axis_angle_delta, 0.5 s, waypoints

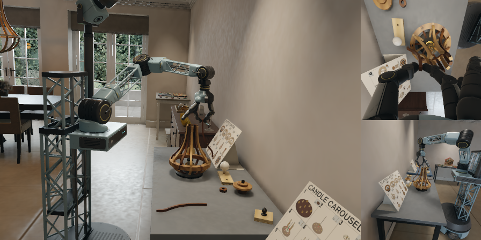R 644 209 352, 0 3 -100, -100 -9 0, 6, tips 0 -17 176, 30 118 163, 0 13 178, -30 112 167. Base. Camera 655 -1475 674, -8 98 -20, 99 10 5

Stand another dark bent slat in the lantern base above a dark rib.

position: -0.2 0.0 -0.2; rotation: 0.59 0.31 0.74 0.3; gripper: 0.0; thumb: 0.0 0.2 -0.1; index: 0.0 0.0 0.0; middle: 0.0 -0.2 -0.1; ring: 0.0 0.6 -0.5
base: 0.0 0.0 0.0
